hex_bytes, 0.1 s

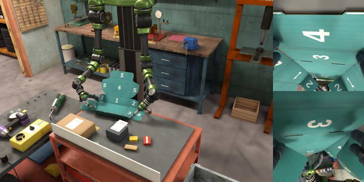R -392 1101 1641, 76 65 -8, 17 -7 98, 100, tips 0 -61 146, 12 57 147, -12 56 147. L -55 1115 1513, -52 78 36, -51 6 -86, 118, tips 0 69 146, 12 -67 147, -12 -67 147. Base. Camera 1968, -2 52 86, 100 4 0

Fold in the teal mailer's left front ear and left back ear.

8437F88237F78047FA3D98008008008007F17FF8007F18007FB7E58457737337A60008008877AD8007717B88007937C0800800800
